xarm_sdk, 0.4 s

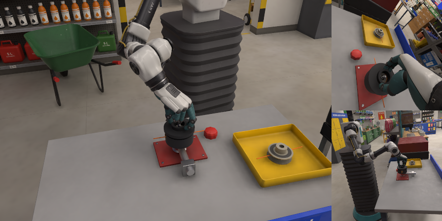R 482 -346 120, 0 0 -100, 76 65 0, 41, tips 15 18 124, 23 74 125, 6 74 125, -10 43 56, -22 42 51. Base. Camera 1110 -629 638, -77 29 -56, 38 93 -3
arm.set_servo_cartesian([481.8, -346.2, 120.4, -180.0, 0.1, 130.3])
arm.set_gripper_position(364)
arm.move_thumb(14.9, 17.9, 124.5)
arm.move_index(23.3, 73.7, 125.1)
arm.move_middle(6.3, 74.4, 125.2)
arm.move_ring(-10.0, 43.5, 55.8)
arm.move_little(-22.1, 42.1, 50.7)
base.move(0.0, 0.0, 0.0)

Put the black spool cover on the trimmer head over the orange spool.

arm.set_servo_cartesian([481.5, -346.2, 110.4, -180.0, 0.1, 130.3])
arm.set_gripper_position(232)
arm.move_thumb(18.5, 54.0, 113.3)
arm.move_index(21.3, 55.6, 120.3)
arm.move_middle(5.9, 56.1, 119.3)
arm.move_ring(-10.1, 43.7, 55.5)
arm.move_little(-21.7, 42.2, 50.9)
